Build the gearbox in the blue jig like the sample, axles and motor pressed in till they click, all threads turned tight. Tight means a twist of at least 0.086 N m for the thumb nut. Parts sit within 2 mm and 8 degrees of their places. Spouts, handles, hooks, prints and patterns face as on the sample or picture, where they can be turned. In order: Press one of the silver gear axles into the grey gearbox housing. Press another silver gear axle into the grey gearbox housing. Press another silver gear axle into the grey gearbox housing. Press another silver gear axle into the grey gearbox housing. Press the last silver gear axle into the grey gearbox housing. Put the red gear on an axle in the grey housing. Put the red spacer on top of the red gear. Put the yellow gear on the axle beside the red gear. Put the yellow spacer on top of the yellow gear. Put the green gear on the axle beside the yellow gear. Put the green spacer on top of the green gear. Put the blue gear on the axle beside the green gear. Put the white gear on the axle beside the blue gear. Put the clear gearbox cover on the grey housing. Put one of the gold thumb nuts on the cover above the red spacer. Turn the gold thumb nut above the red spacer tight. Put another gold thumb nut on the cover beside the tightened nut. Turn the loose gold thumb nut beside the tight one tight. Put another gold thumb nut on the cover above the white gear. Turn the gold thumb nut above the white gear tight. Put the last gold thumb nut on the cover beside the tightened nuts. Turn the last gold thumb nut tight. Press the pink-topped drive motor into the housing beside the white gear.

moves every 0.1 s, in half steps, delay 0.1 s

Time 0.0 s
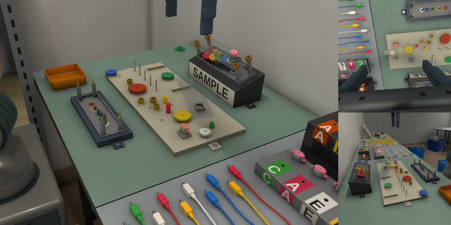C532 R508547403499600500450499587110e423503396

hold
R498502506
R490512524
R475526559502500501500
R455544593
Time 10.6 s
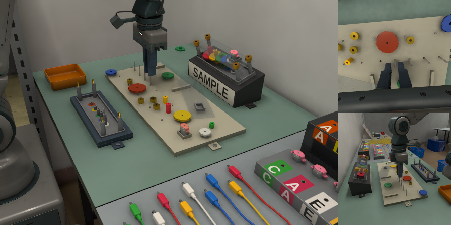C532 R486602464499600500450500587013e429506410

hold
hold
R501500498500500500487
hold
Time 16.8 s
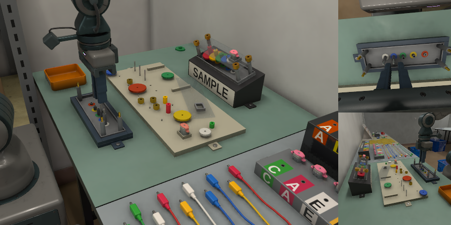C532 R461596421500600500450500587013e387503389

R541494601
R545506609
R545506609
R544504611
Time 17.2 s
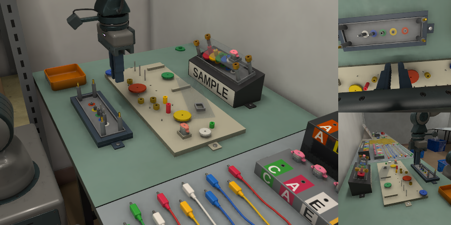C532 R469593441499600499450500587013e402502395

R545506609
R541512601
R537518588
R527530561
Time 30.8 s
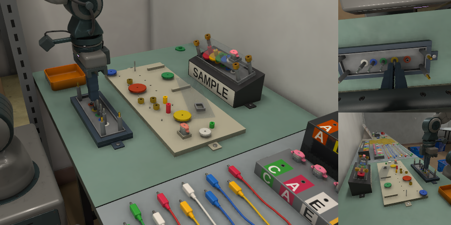C532 R454603430499600500451499587002e388503389

hold
hold
hold
R500502500
R500504500500500500511
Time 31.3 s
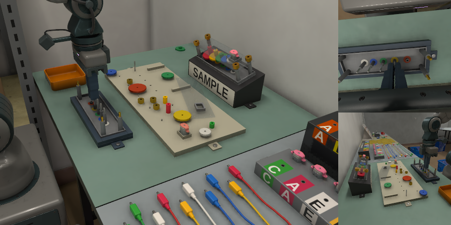C532 R454602430499600500451499587002e388503389

hold
hold
hold
R500498500
R500484500
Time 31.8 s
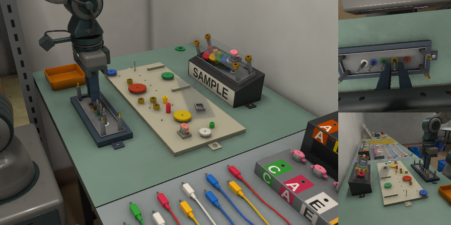C532 R454602430499600500451499587013e388503389

R501468503
R508454521
R517452545
R525470573
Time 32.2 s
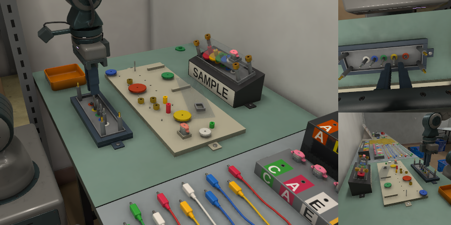C532 R455597432499600501451499587013e387504389

R529490591
R535504601
R536506604
R534504603
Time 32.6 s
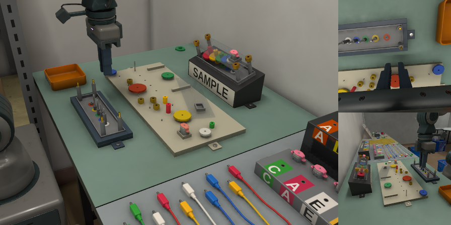C532 R461593449499600500451500587013e400502395

R534504603
R535504601
R533506599
R530514589
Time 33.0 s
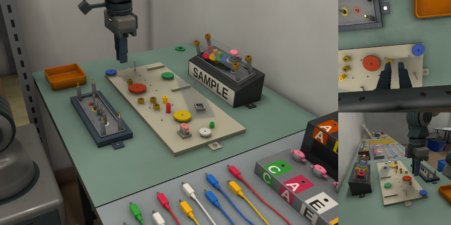C532 R468594470499600499451500587013e418503406

R526522576
R518532550
R508538526
R504536508
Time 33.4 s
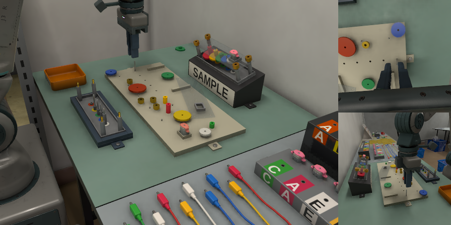C532 R473598486499600499451500587013e431508416

R499532502
R498520499
R500508500
hold
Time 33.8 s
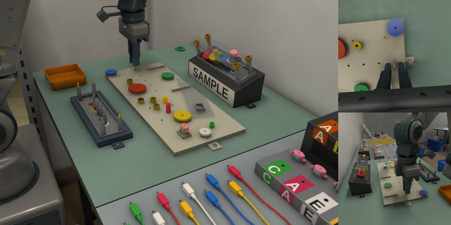C532 R473604487499600500451500587013e433509418

R500500500500500500487
hold
hold
hold
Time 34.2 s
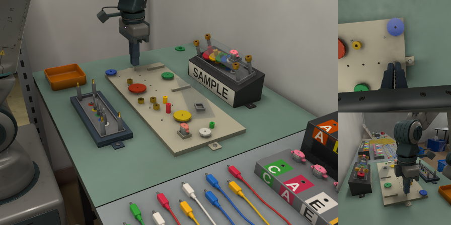C532 R473605487499600500451500587002e433509419

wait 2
R501482498
R501460498
R499434496
R495420488
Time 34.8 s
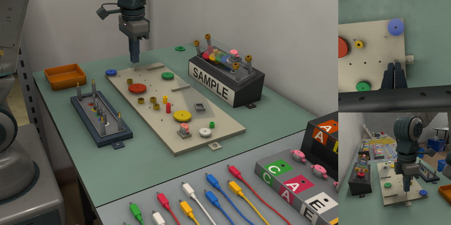C532 R473601487499600500451500587002e432508417

R481432456
R466456424
R457478404
R455492399
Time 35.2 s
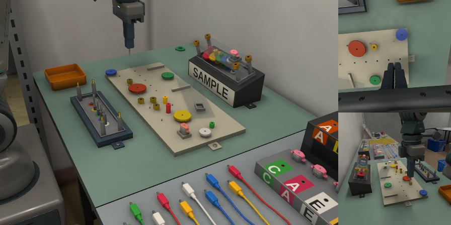C532 R469588479499600500451499587002e422504409

R453500397
R453500397
R453500397
R455502399
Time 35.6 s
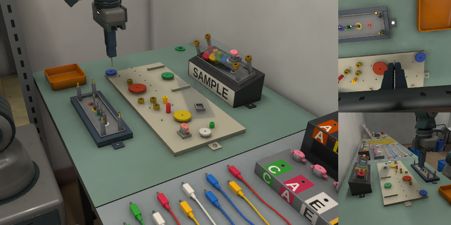C532 R460587458499600501451499587002e403502397

R459510407
R466522424
R479538453
R493548481
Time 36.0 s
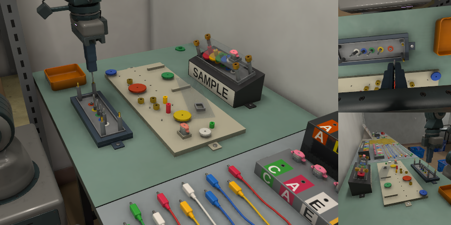C532 R452589439499600501451499587002e386504388

R501548498
R502540501
R500522500
hold
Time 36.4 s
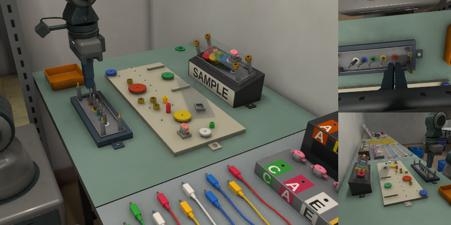C532 R451598437499600500451499587002e387504388

hold
hold
R500506500
R500512500
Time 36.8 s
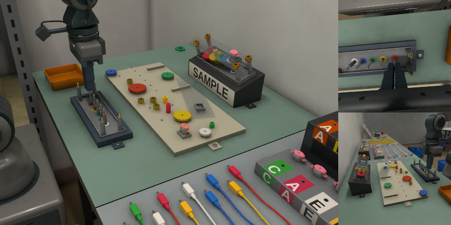C532 R451599437499600500451499587002e388503389

R500514500
R500510500
R500506500
hold
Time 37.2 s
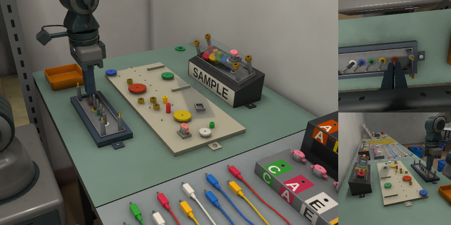C532 R451602437499600500451499587002e389503389

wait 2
R500504500
R500510500
R500514500
R500518500
hold
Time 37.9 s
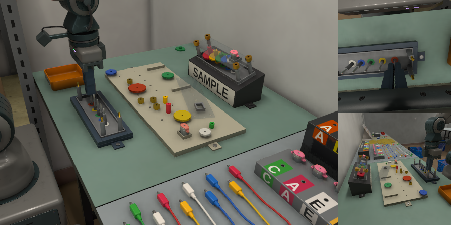C532 R451602437499600500451499587002e389503389

hold
R500508500
R500502500
R500498500
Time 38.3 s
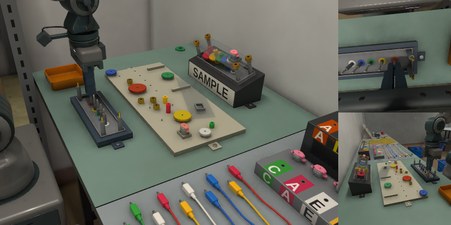C532 R451602437499600500451499587002e389503389

R500494500
hold
hold
hold
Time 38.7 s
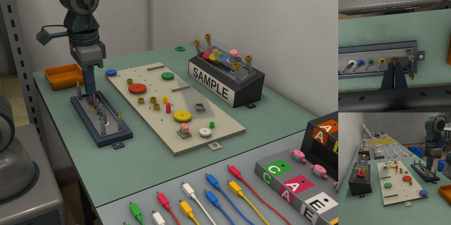C532 R451602437499600500451499587002e389503389

R500502500
R500504500500500500511
R500504500
hold
hold
